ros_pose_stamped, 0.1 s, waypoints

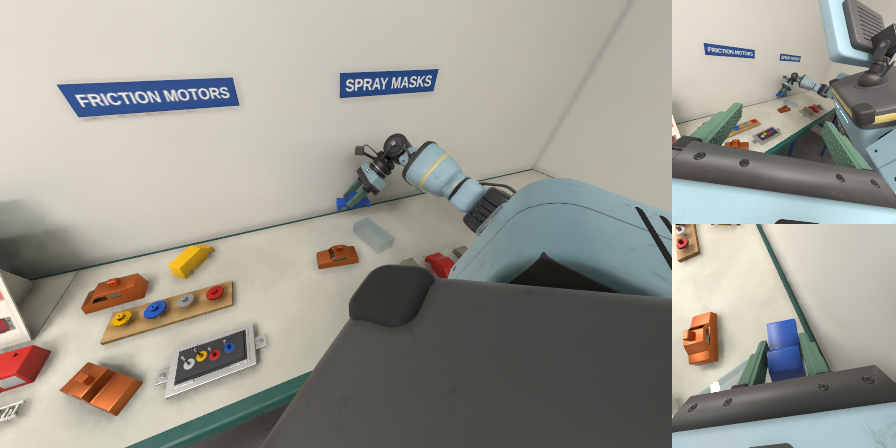R 496 -596 80, 48 47 -74, 71 -71 0, 42. L 373 307 378, 14 -99 -7, -99 -14 -6, 110. Base. Head -55 39. Camera 179 -70 475, 45 -63 -63, -82 -57 0
right_pose: {position: {x: 0.4955, y: -0.5962, z: 0.0798}, orientation: {x: -0.862, y: -0.357, z: -0.334, w: 0.137}}
right_gripper: {position: 0.0416}
left_pose: {position: {x: 0.3727, y: 0.3073, z: 0.3785}, orientation: {x: 0.537, y: -0.496, z: 0.529, w: 0.431}}
left_gripper: {position: 0.1100}
base: {forward: 0.0000, left: 0.0000, turn_left: 0.000}
head: {pan: -0.959, tilt: 0.683}

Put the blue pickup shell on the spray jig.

right_pose: {position: {x: 0.4734, y: -0.5995, z: 0.1098}, orientation: {x: -0.878, y: -0.314, z: -0.339, w: 0.125}}
right_gripper: {position: 0.0367}
left_pose: {position: {x: 0.3730, y: 0.3078, z: 0.3784}, orientation: {x: 0.538, y: -0.495, z: 0.529, w: 0.431}}
base: {forward: 0.0001, left: 0.0001, turn_left: 0.000}
head: {pan: -0.955, tilt: 0.684}
